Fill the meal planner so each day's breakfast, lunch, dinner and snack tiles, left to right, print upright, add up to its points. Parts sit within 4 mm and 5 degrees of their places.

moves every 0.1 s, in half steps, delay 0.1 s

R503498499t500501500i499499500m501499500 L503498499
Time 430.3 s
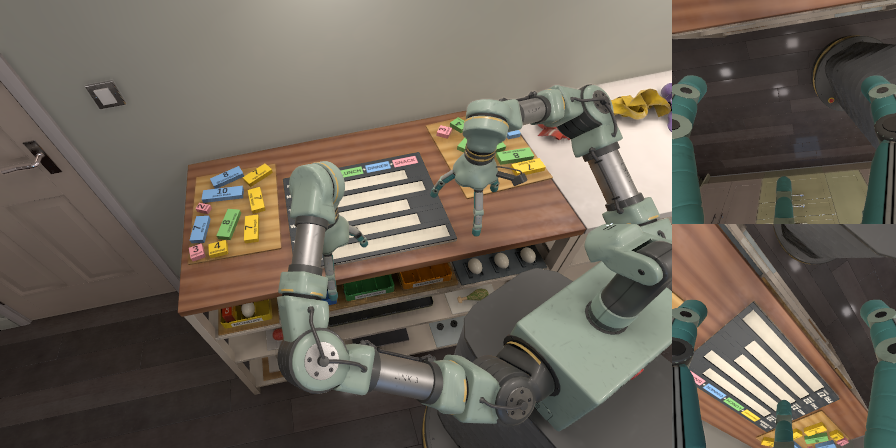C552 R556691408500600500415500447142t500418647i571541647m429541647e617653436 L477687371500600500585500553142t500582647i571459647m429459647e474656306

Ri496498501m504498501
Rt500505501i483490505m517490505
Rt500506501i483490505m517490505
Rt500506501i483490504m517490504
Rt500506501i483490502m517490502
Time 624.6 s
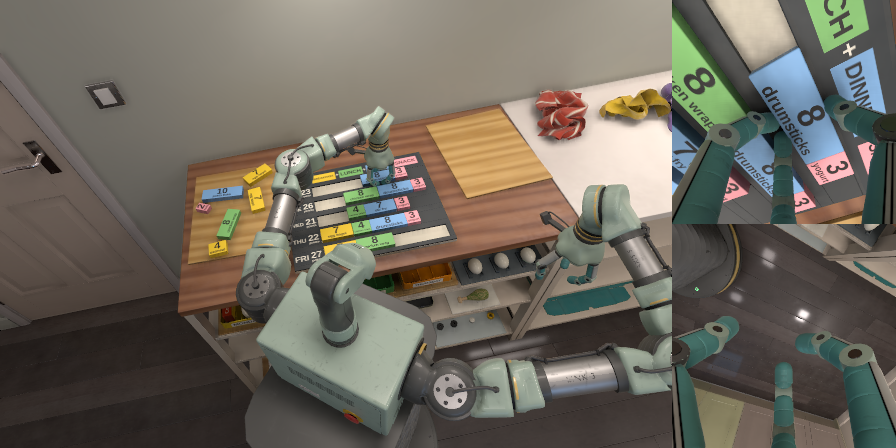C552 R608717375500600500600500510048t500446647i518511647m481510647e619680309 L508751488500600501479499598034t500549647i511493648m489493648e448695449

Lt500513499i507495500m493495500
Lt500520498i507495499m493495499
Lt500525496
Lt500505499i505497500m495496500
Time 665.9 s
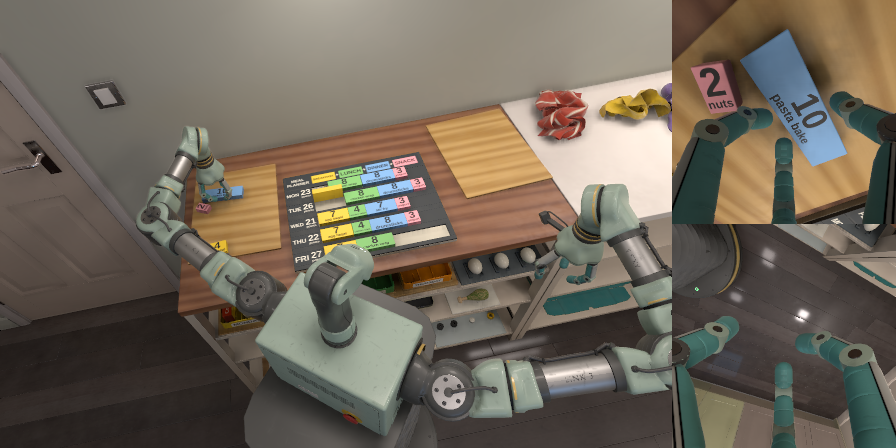C552 R607717375500600500600500510048t500446647i518511647m481510647e619681309 L374750482500600500493500600048t500555647i518490647m482490647e362699413

hold
hold
hold
Lt500492500i492504500m508505500
hold
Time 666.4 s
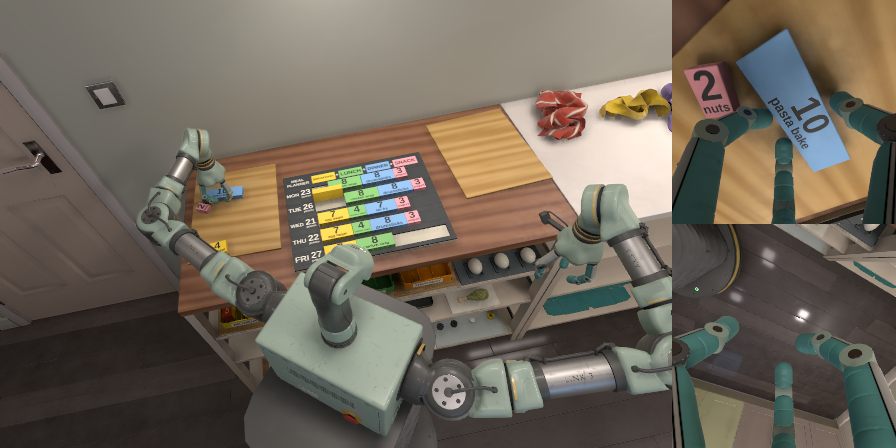C552 R607717375500600500600500510048t500446647i518511647m481510647e619681309 L374751482500600500494500600048t500555647i518490647m482490647e362700413

hold
Lt500496499i495503499m505503499
Lt500494498i494504498m506504497
Lt500492498i493505498m507505496
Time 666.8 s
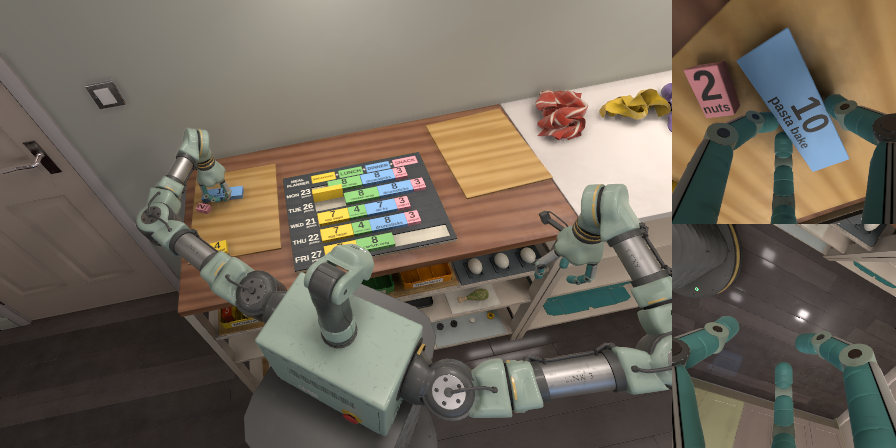C552 R607717375500600500600500510048t500446647i518511647m481510647e619681309 L374751482500600500494500600035t500549647i512493647m488493648e362700413

Lt500490498i492506497m507506495
Lt500488498i493507496m507507494
Lt500487498i494508495m506508494
Lt500486499i497508495m505508495
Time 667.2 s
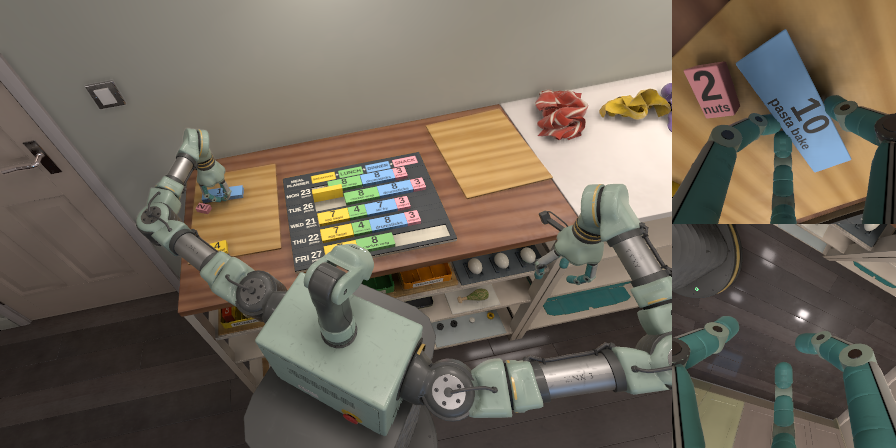C552 R607717375500600500600500510048t500446647i518511647m481510647e619681309 L374751482500600500494500600031t500548646i509493647m491493646e362700413

hold
hold
hold
L499482497
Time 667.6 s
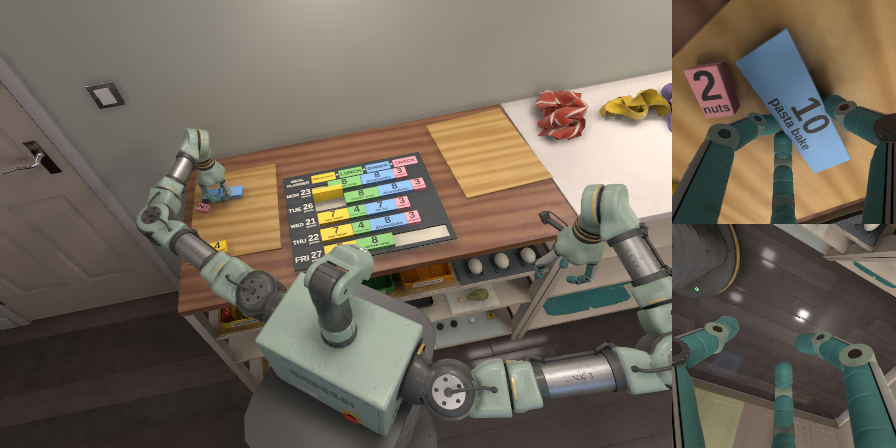C552 R607717375500600500600500510048t500446647i518511647m481510647e619681309 L374751482500600500494500600031t500548647i509494646m491494645e362700413

L500468496
L505450496
L510442495
L528440489
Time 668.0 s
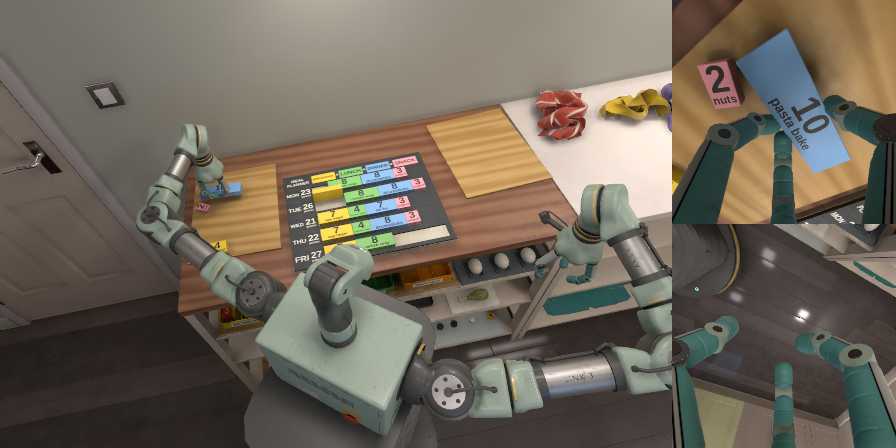C552 R607717375500600500600500510048t500446647i518511647m481510647e619681309 L375746482500600500494500600031t500548647i509494646m491494645e362699413

L550446479500498500500e507482507
L583456469e506482506
L606466462498498499500
L624478454498498499500
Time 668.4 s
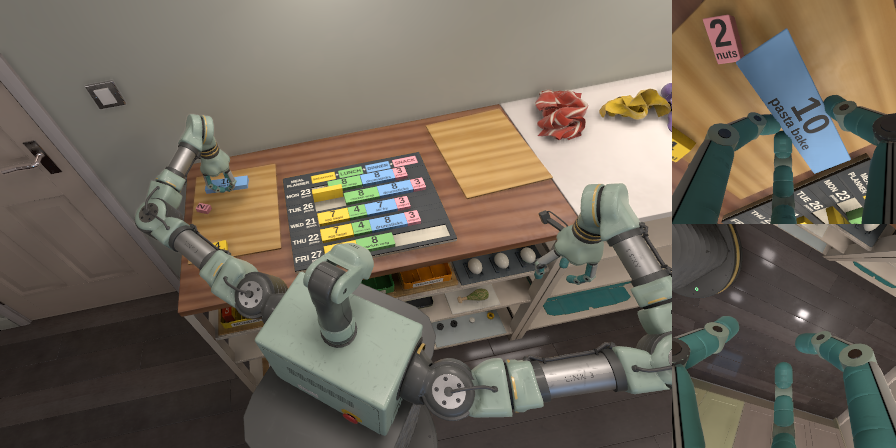C552 R607717375500600500600500510048t500446647i518511647m481510647e619681309 L386737478500600500493500600031t500548647i509494646m491494645e363696414

L633486452
L638492451498498499500
L636496450497496498500
L636496450
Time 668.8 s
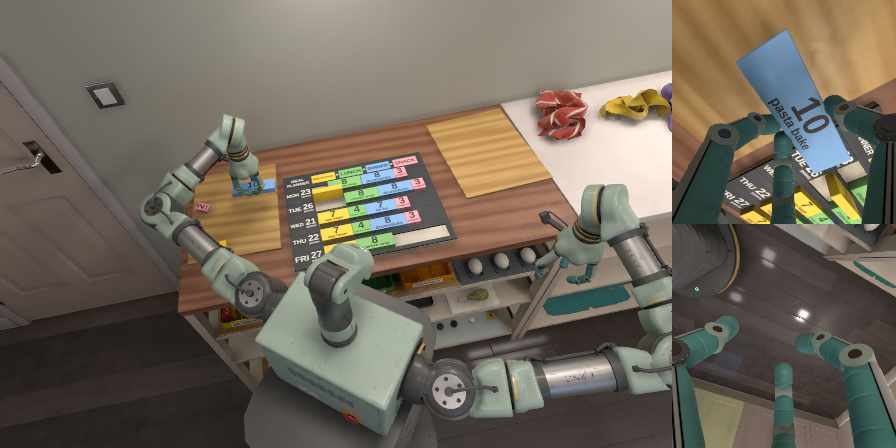C552 R607717375500600500600500510048t500446647i518511647m481510647e619681309 L411735469500600499491501600031t500548647i509494646m491494645e366694417

L635496452497496498500
L637496453
L637498453e575482561
L635498452498498499500
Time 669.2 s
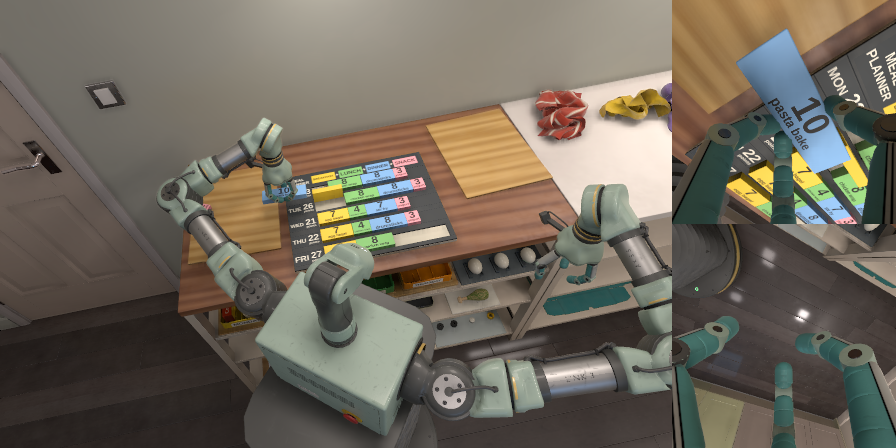C552 R607717375500600500600500510048t500446647i518511647m481510647e619681309 L433735462500600497489503599031t500548647i509494646m491494645e375692427

L634496451497496498500
L635496452497496498500
L635496452
L635498452498496499500
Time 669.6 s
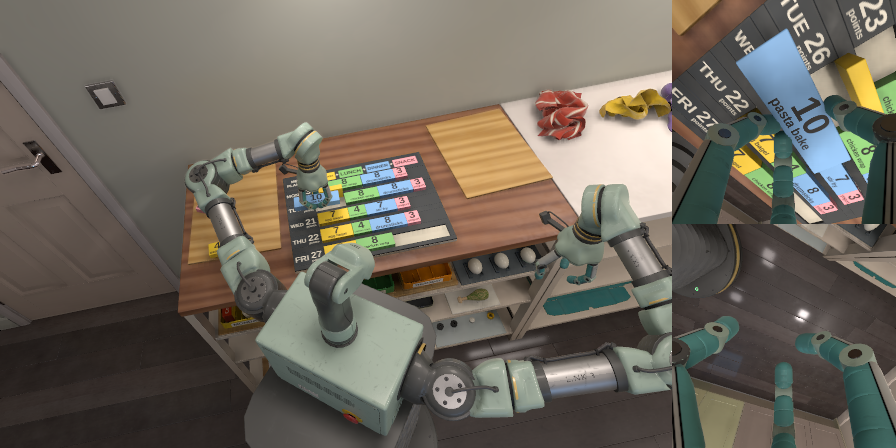C552 R607717375500600500600500510048t500446647i518511647m481510647e619681309 L462735452500600496488504599031t500548647i509494646m491494645e392689438

L635498452
L635498452498496499500
L635496452
L634502451497498498500
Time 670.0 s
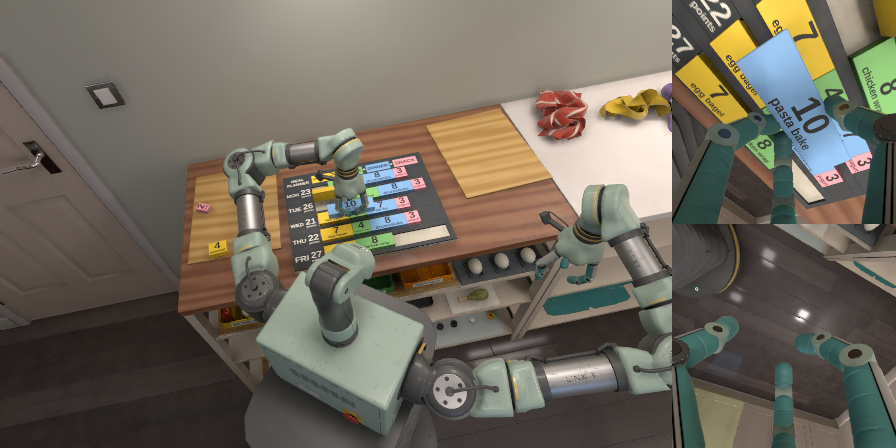C552 R608717375500600500600500510048t500446647i518511647m481510647e619681309 L488735443500600495486505599031t500548647i509494646m491494645e416689447

L634508451497498498500
L633518452
L629526455499496497500
L615530458
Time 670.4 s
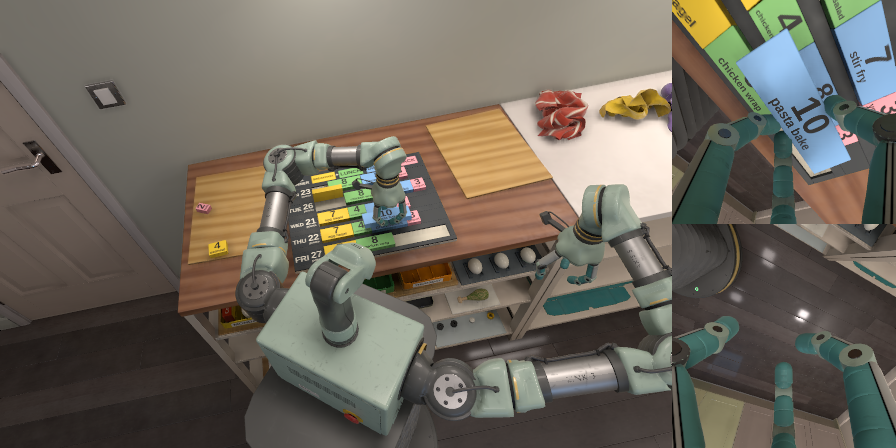C552 R608717375500600500600500510048t500446647i518511647m481510647e619681309 L514737434501600493484507599031t500548647i509494646m491494645e442691449

L597530464
L570522475498498499500
L543516484
L517508492
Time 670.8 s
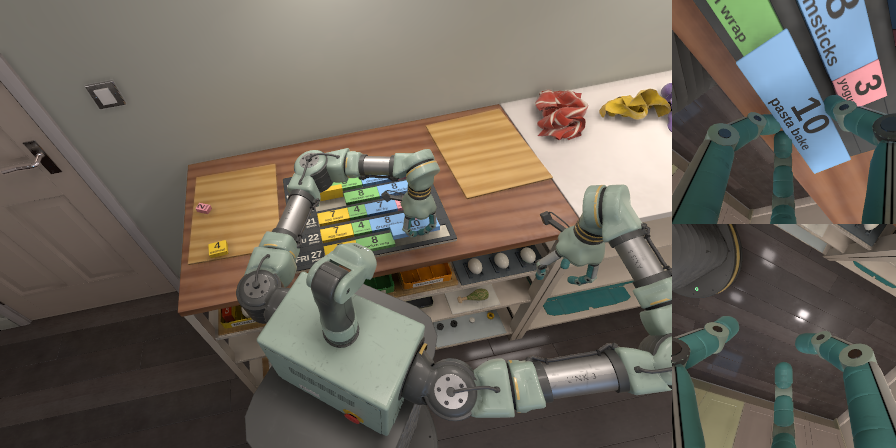C552 R608717375500600500600500510048t500446647i518511647m481510647e619681309 L532743428501600492482508598031t500548647i509494646m491494645e462694446

hold
L498496499
L498496499501500498500
L498496499
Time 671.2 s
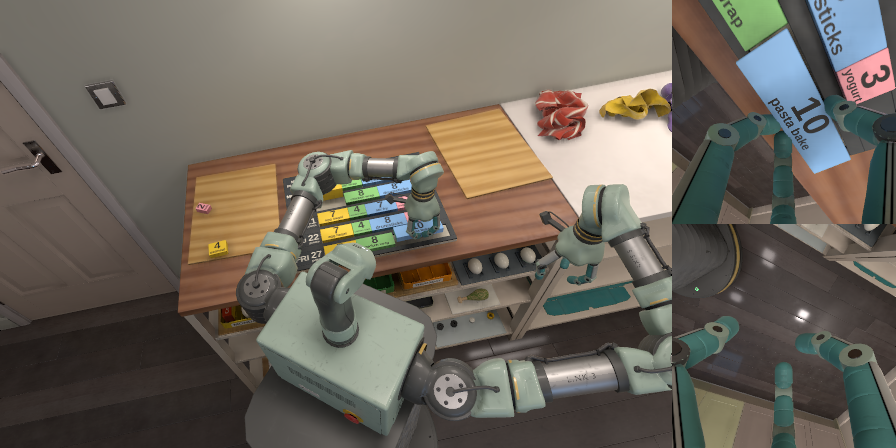C552 R608717375500600500600500510048t500446647i518511647m481510647e619680309 L534744427501600492482509598031t500548647i509494646m491494645e464695445

hold
L497500498503500502500
L498508496508502502500
L499516494510502504500
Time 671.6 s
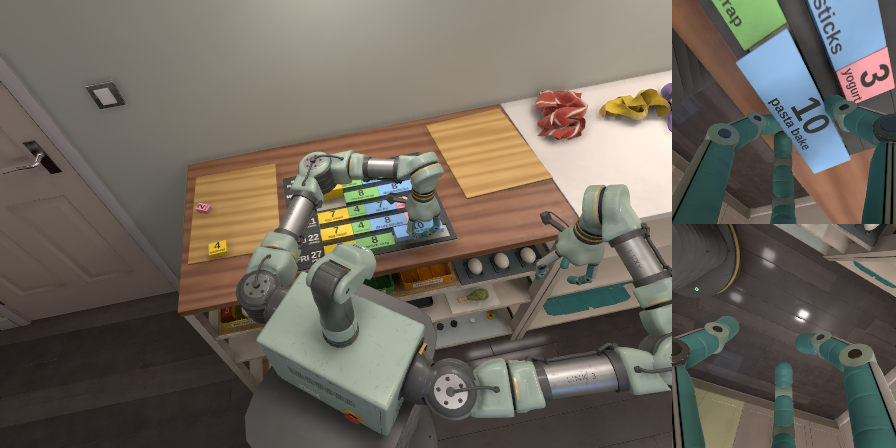C552 R608717375500600500600500510048t500446647i518511647m481510647e619681309 L534744427501600493482507598031t500548647i509494646m491494645e464695445

L498522496
L497522498
L496516500
L496510502
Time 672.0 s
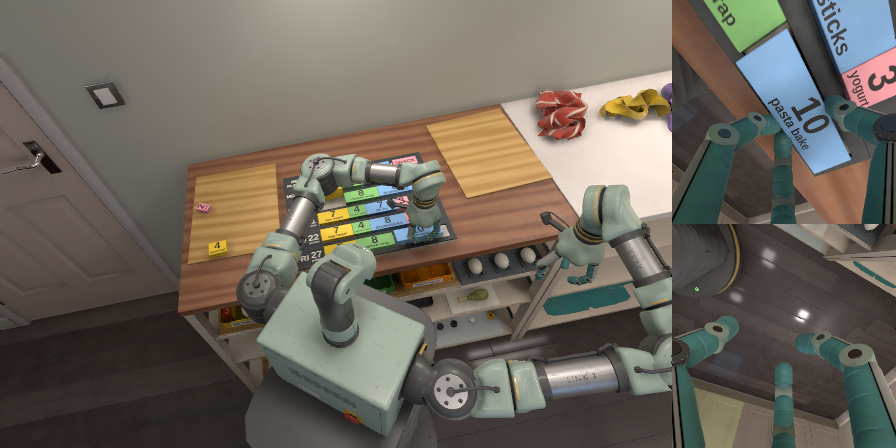C552 R608717375500600500600500510048t500446647i518511647m481510647e619681309 L534748427499600496483503599031t500548647i509494646m491494645e466697444

L496504502
L496502502502500501500
L496502500506500501500
L495502497509500501500
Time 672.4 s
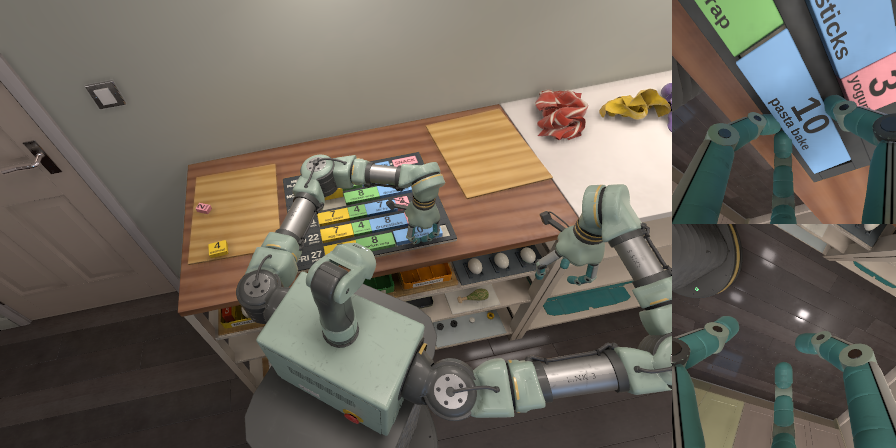C552 R608717375500600500600500510048t500446647i518511647m481510647e619681309 L534750427499600497483503599031t500548647i509494646m491494645e466698445

L494502494
L493500496504500500500
hold
hold
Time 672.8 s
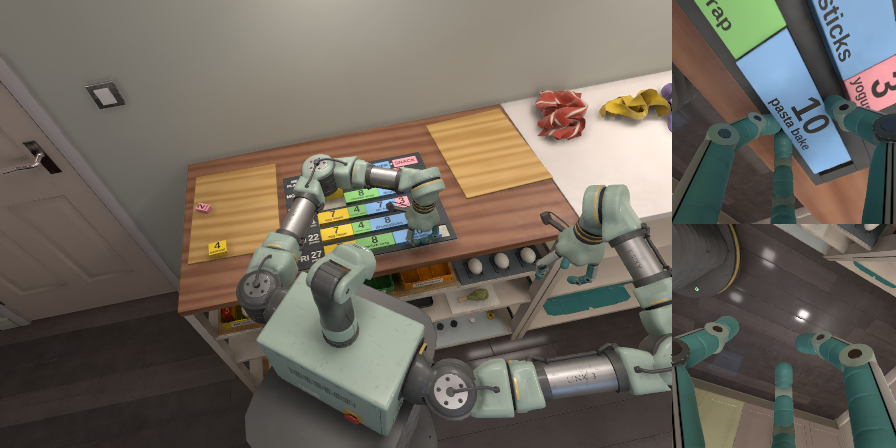C552 R608717375500600500600500510048t500446647i518511647m481510647e619681309 L533751427499600501483499599031t500548647i509494646m491494645e466697444

hold
hold
hold
L496498500
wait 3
Lt500507500i507496499m493496499
Lt500510499
Lt500512499i507496499m493496499
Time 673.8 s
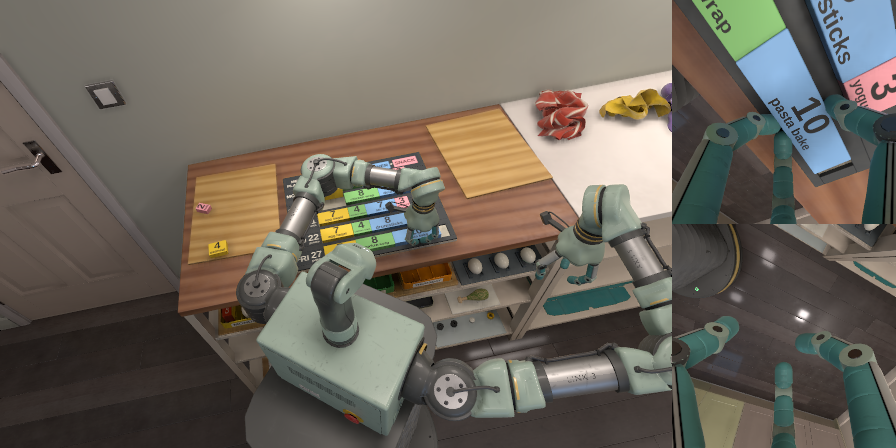C552 R608717375500600500600500510048t500446647i518511647m481510647e619681309 L533751427499600501483499599035t500551647i511493645m490493644e466697445

Lt500505500i508495501m492495500
Lt500498500i504498501m495497501
Lt500493501i501499501m497499501
Lt500491501i499501501
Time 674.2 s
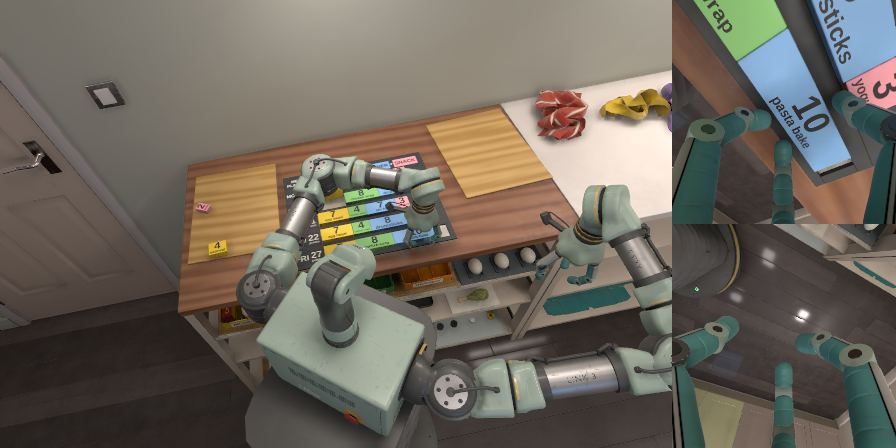C552 R608717375500600500600500510048t500446647i518511647m481510647e619681309 L533751427499600501483498599051t500557646i518488645m482488644e466697445

Lt500496501i499501501m501501502
Lt500501500
Lt500503499
hold
Lm500501500
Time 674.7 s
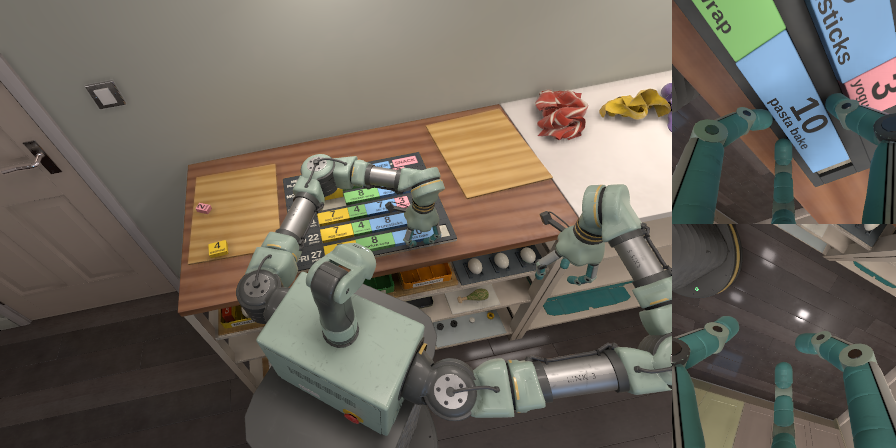C552 R608717375500600500600500510048t500446647i518511647m481510647e619681309 L533751427498600501483498599047t500552647i518489646m482489646e466697445

hold
L497492498
L497482498
L497468498
L497456498
L492452502
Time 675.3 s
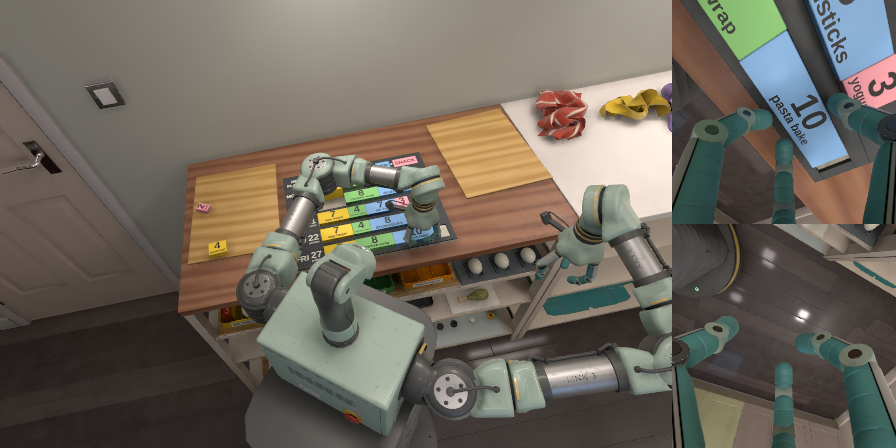C552 R608717375500600500600500510048t500446647i518511647m481510647e619681309 L533748427499600501483499599047t500552646i518489646m482490646e466695444

L482454510
L462460524
L436468538
L411478553
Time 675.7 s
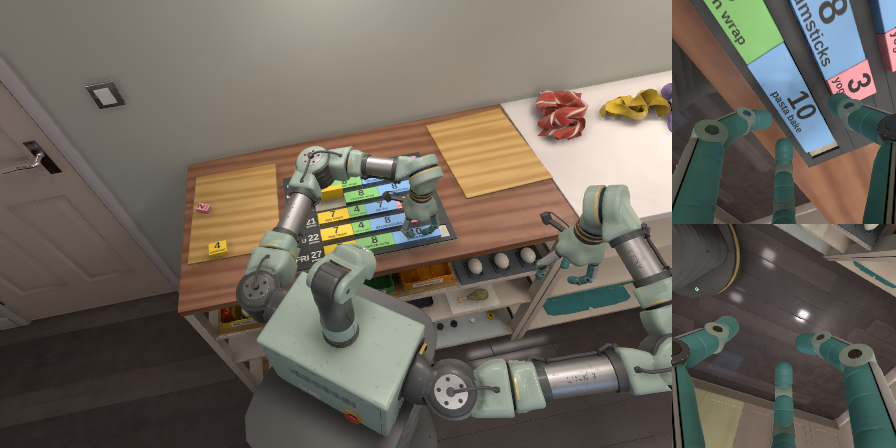C552 R608717375500600500600500510048t500446647i518511647m481510647e619681309 L530740429499600501483498599047t500552646i518489646m482490646e463689445

L391488567498500499500
L378494575
L374496580e373506509
L374498580
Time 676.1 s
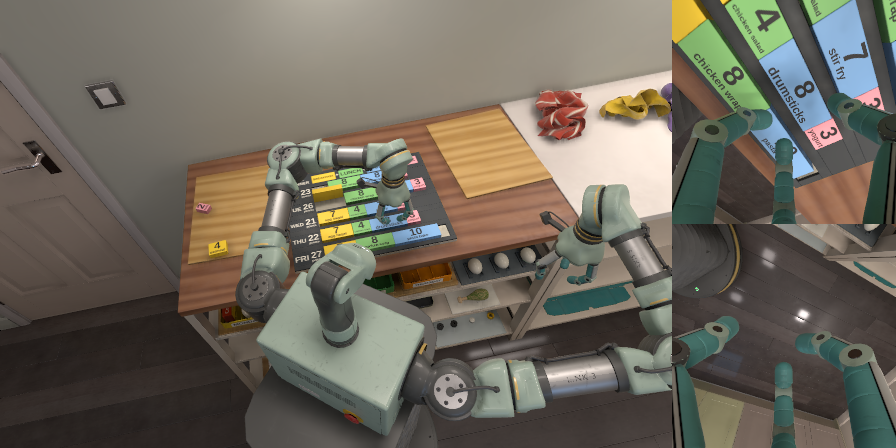C552 R608717375500600500600500510048t500446647i518511647m481510647e619681309 L514737439499600501483499599047t500552646i518489646m482490646e442688448

L374498580500500500500
L374500580
L374500580
L382502573
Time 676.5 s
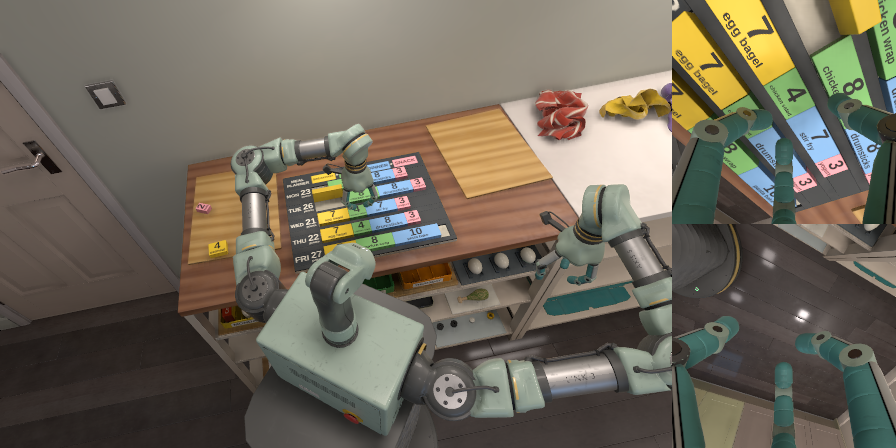C552 R608717375500600500600500510048t500446647i518511647m481510647e619681309 L491737454500600500483500599047t500552646i518489646m482490646e418688447

L396502565500498500500
L420502550
L444500534500500500500
L468500518
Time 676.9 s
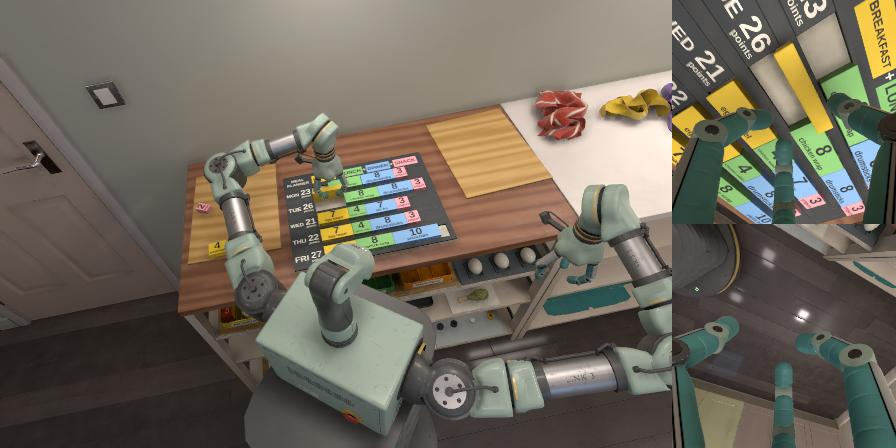C552 R607717375500600500600500510048t500446647i518511647m481510647e619681309 L468738469500600500482500598047t500552646i518489646m482490646e403689443

hold
hold
hold
hold
hold
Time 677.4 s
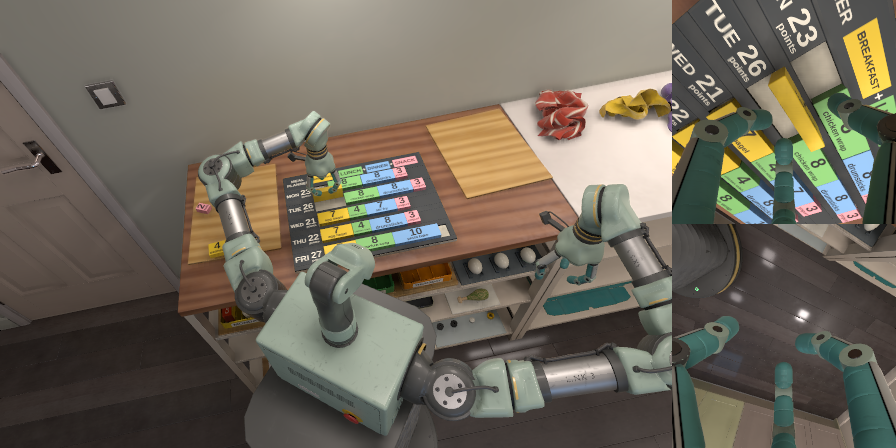C552 R608717375500600500600500510048t500446647i518511647m481510647e619681309 L464739471500600500483500598047t500552646i518489646m482490646e400689442

hold
L501498498
hold
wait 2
L499506497
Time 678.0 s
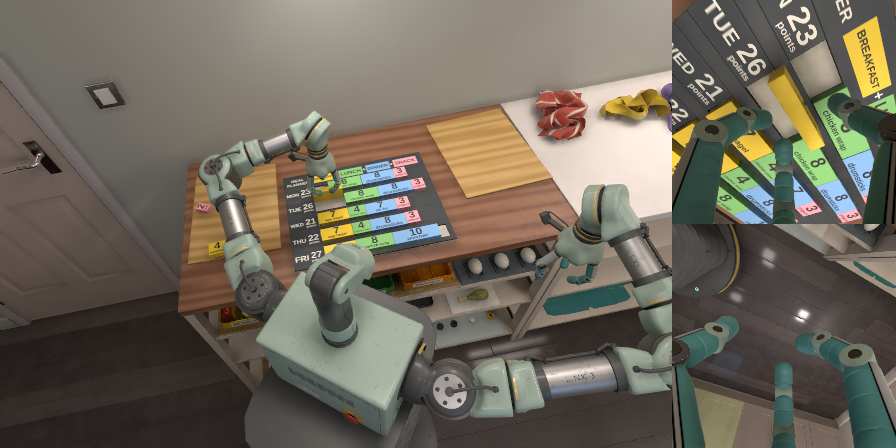C552 R607717375500600500600500510048t500446647i518511647m481510647e619681309 L464739471500600500483500598047t500552646i518489646m482490646e400689442

L498516496
L498526496
L499530497
L499526497
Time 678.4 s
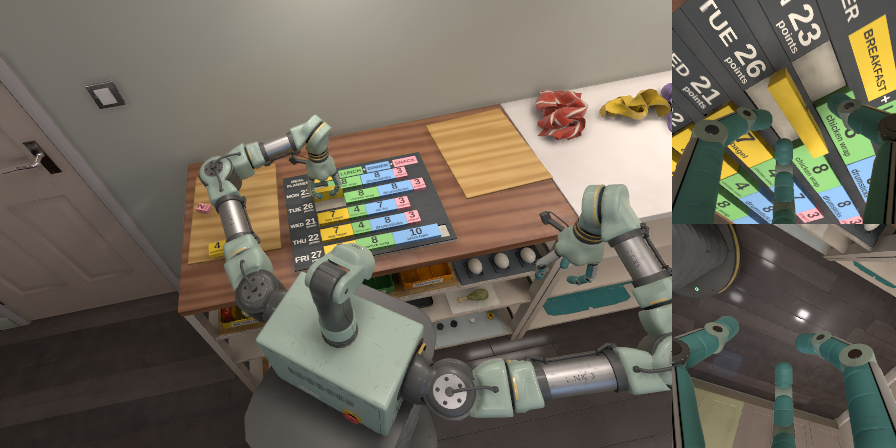C552 R607717375500600500600500510048t500446647i518511647m481510647e619681309 L464742471500600500483500598047t500552646i518489646m482490646e400690442

L499518497
hold
hold
L498498499
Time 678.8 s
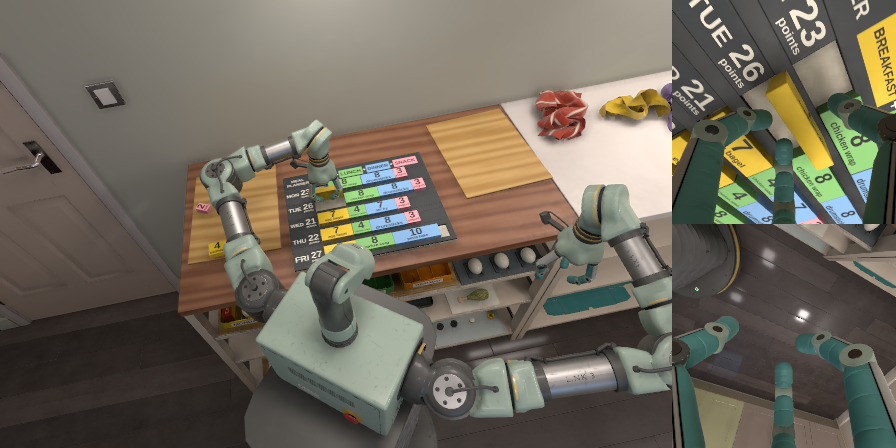C552 R607717375500600500600500510048t500446647i518511647m481510647e619681309 L464746471500600500483500598047t500552646i518489646m482490646e400693442

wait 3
Lt500489500
Lt500482501
Lt500482501
Lt500483500
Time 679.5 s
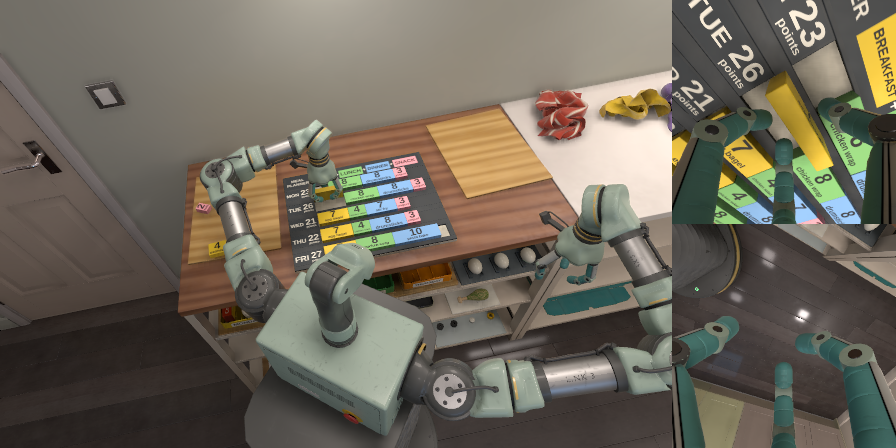C552 R607717375500600500600500510048t500446647i518511647m481510647e619681309 L464746471500600500483500598039t500540647i518489646m482490646e400693442

hold
hold
hold
hold
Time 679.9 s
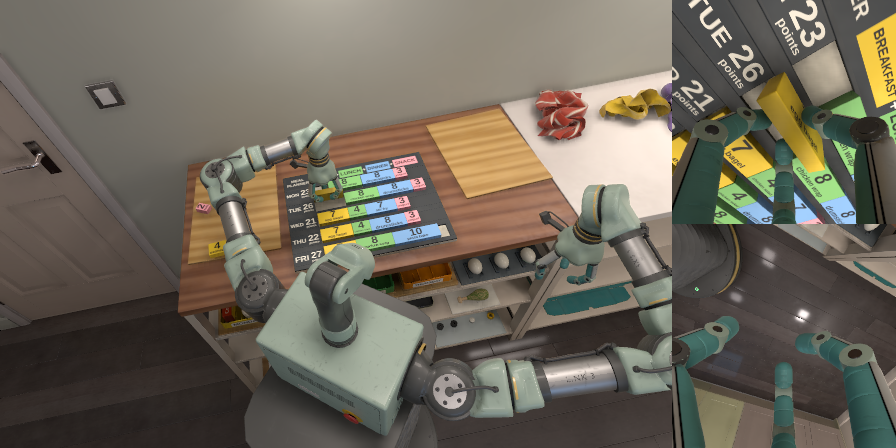C552 R607717375500600500600500510048t500446647i518511647m481510647e619681309 L464746471500600500483500598030t500527647i518489646m482490646e400693442

hold
hold
hold
Lt500518500
Lt500519501
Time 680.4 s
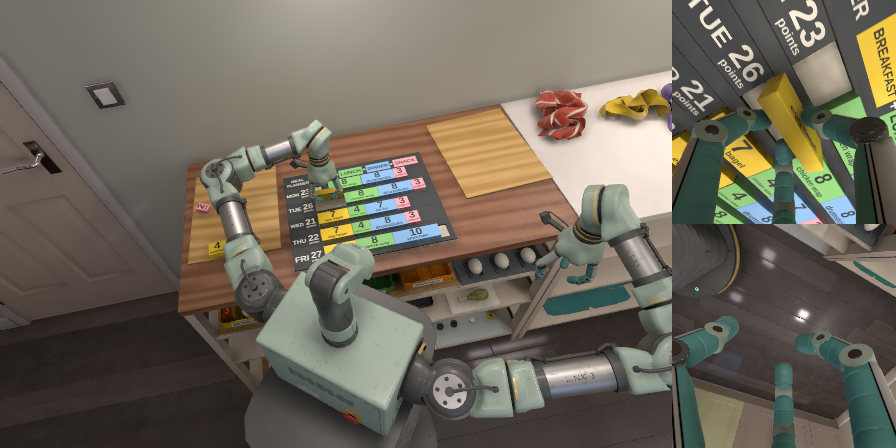C552 R607717375500600500600500510048t500446647i518511647m481510647e619681309 L464746471500600500483500598030t500527647i518489646m482490646e400693442

Lt500519500
Lt500515499
hold
hold
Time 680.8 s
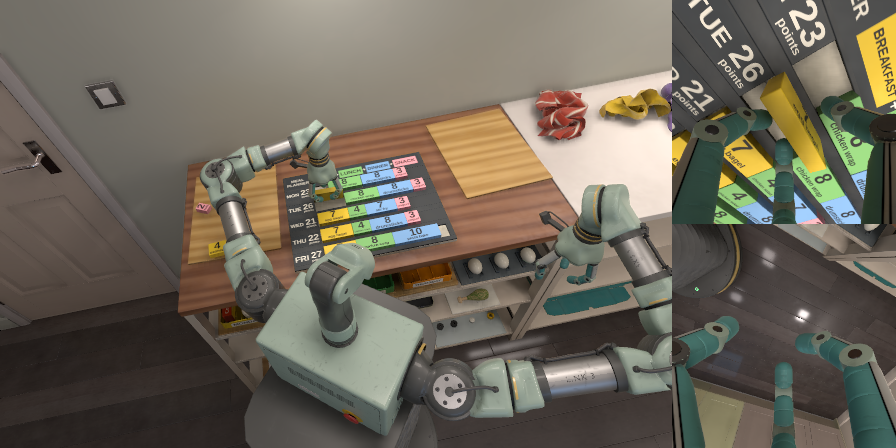C552 R607717375500600500600500510048t500446647i518511647m481510647e619681309 L464746471500600500483500598044t500548647i518489646m482490646e400693442

hold
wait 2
L500500496
L500504493
L502506489
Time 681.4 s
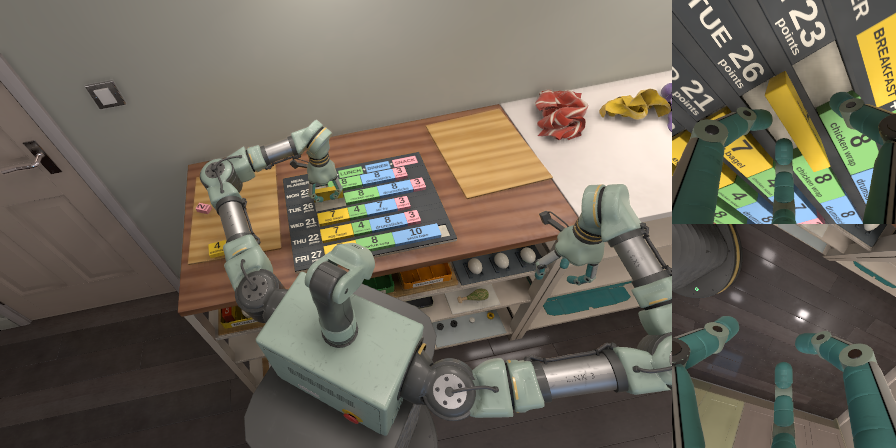C552 R607717375500600500600500510048t500446647i518511647m481510647e619681309 L464746471500600500483500598048t500554646i518489646m482490646e400693442

L500508488
L501510487
L501510487
L502510485
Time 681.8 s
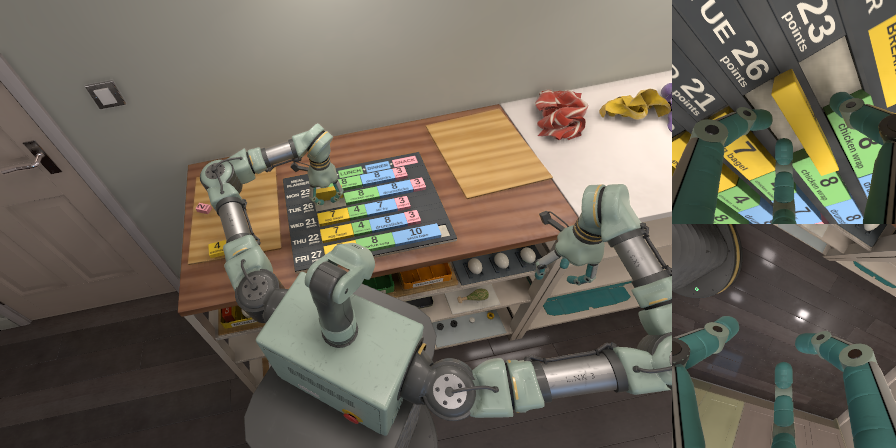C552 R607717375500600500600500510048t500446647i518511647m481510647e619681309 L464747469500600500483500598048t500554646i518489646m482490646e399694442

L499510486
L499508486
L501504487
L501500487
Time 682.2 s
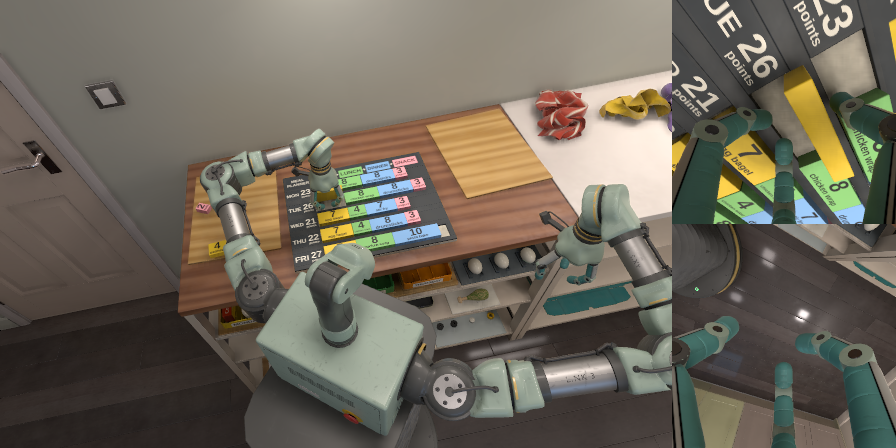C552 R607717375500600500600500510048t500446647i518511647m481510647e619681309 L465750467500600500483500598048t500554646i518489646m482490646e399695442

L501500487
L500500488
L501498491
hold
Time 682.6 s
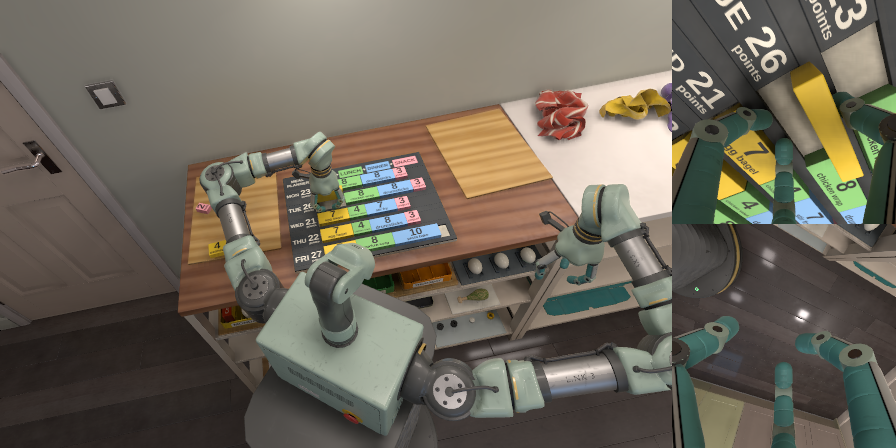C552 R607717375500600500600500510048t500446647i518511647m481510647e619681309 L465751465500600500483500598048t500555646i518489646m482490646e398696442

hold
L499498497
hold
hold
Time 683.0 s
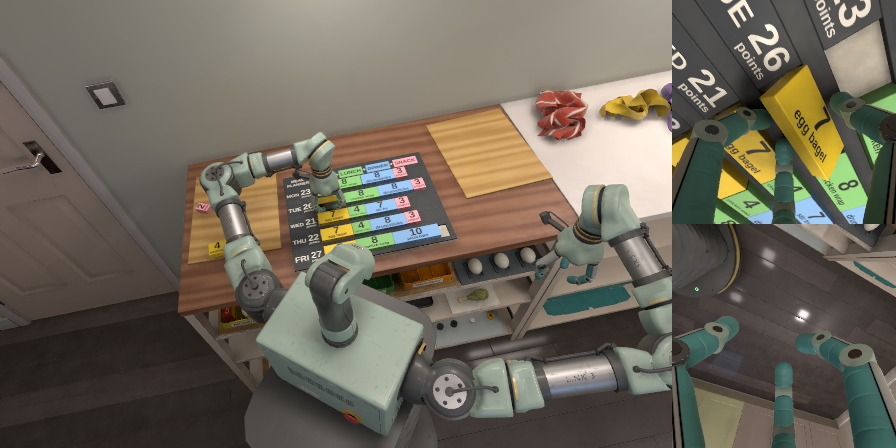C552 R607717375500600500600500510048t500446647i518511647m481510647e619681309 L465751464500600500483500598048t500555646i518489646m482489646e398696442

hold
L497498501
L498498503
L496498507
L498498508
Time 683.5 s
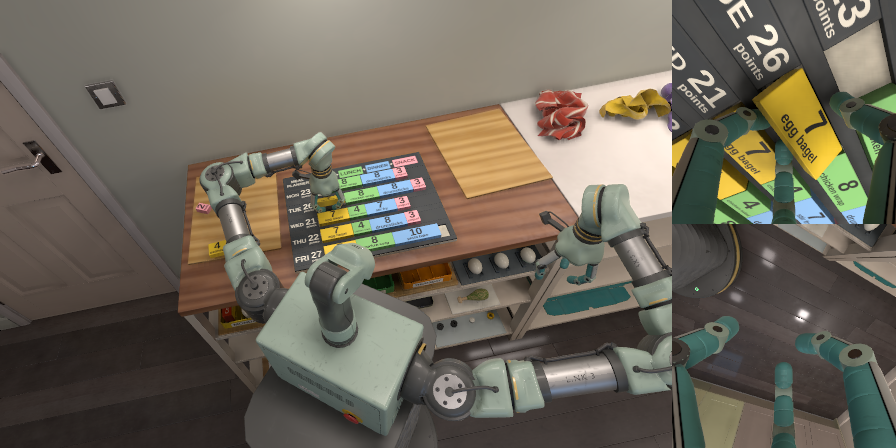C552 R607717375500600500600500510048t500446647i518511647m481510647e619681309 L465751464500600500483500598048t500555646i518489646m482489646e398696442

L498496508
hold
hold
L498498499
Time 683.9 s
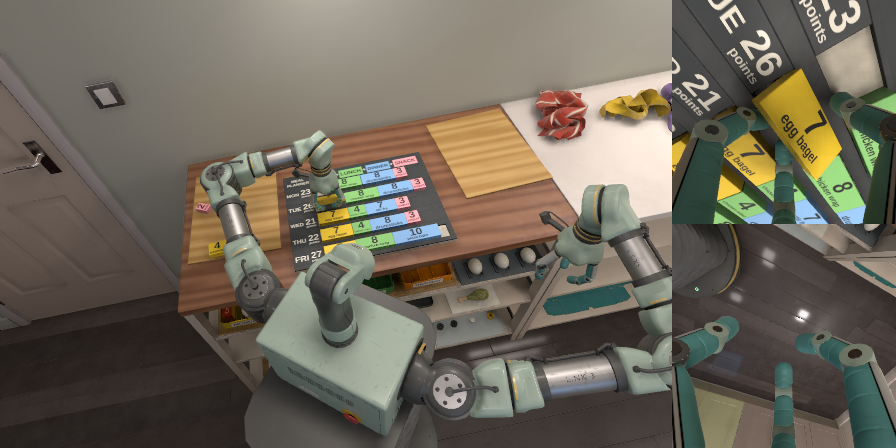C552 R607717375500600500600500510048t500446647i518511647m481510647e619681309 L465751466500600500483500598048t500555646i518489646m482489646e399696442

L499498497
L499498494
L500498493
L501498491
L501498491
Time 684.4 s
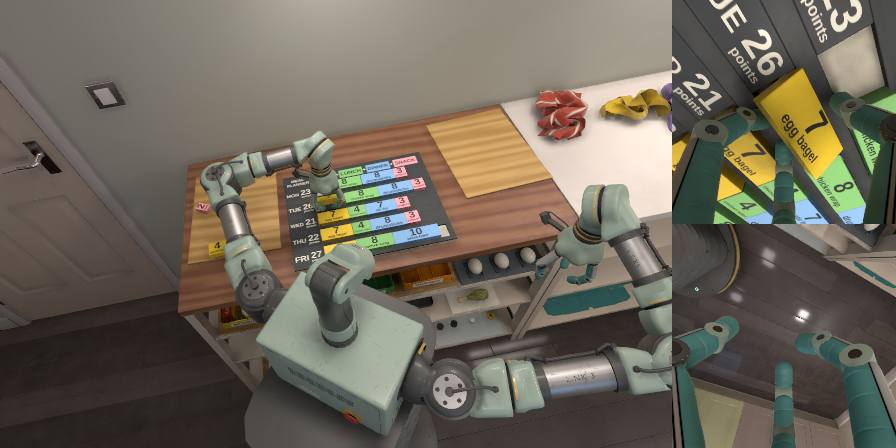C552 R607717375500600500600500510048t500446647i518511647m481510647e619681309 L465751466500600500483500598048t500555646i518489646m482489646e399696442

L501498491
L499496494
hold
hold
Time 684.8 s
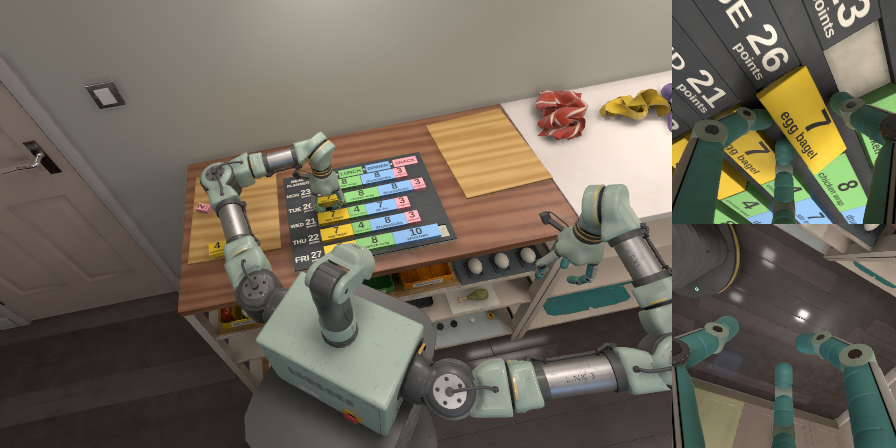C552 R607717375500600500600500510048t500446647i518511647m481510647e619681309 L465751464500600500483500598048t500555646i518489646m482489646e398696442

hold
L499492497
L499482497
L499472497
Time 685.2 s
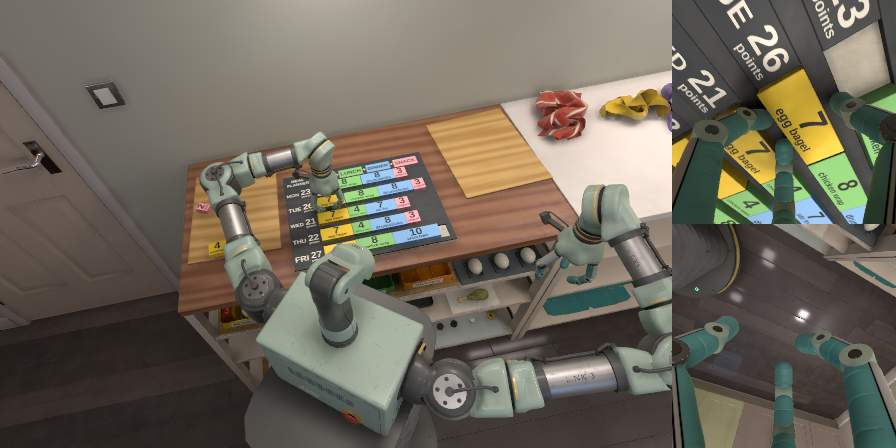C552 R607717375500600500600500510048t500446647i518511647m481510647e619681309 L465750464500600500483500598048t500555646i518489646m482489646e398696442

L498468496
L488468493
L473470486
L447476475500498500500
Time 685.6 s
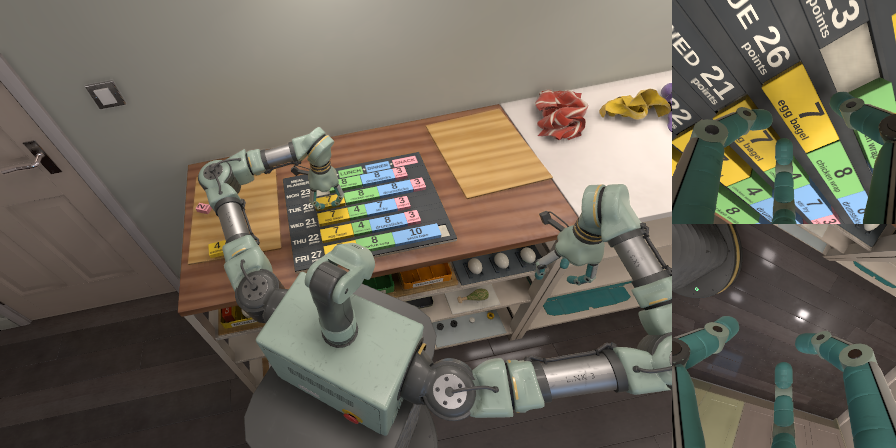C552 R608717375500600500600500510048t500446647i518511647m481510647e619681309 L465745464500600500483500598048t500555646i518489646m482489646e398693441

L424482463
L398488452
L380492443500498500500
L371496439
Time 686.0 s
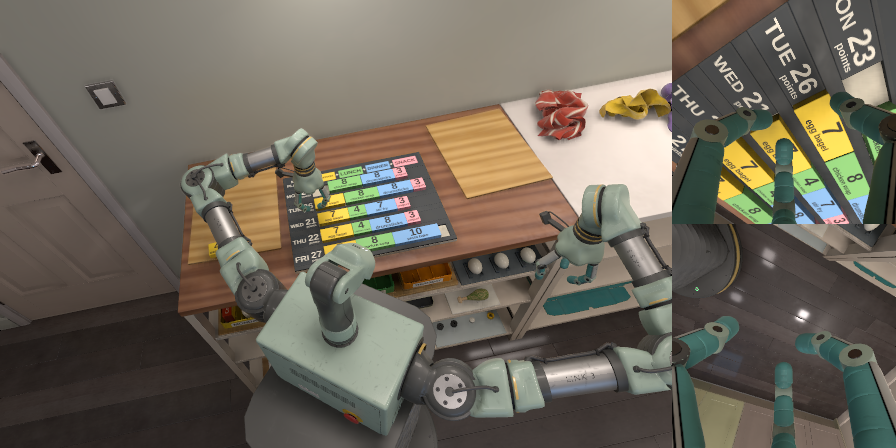C552 R608717375500600500600500510048t500446647i518511647m481510647e619681309 L452742458500600500482500598048t500555646i518489646m482490646e386692435

L369498438500496500500
L369498438
L370498436
L370500436497498501500
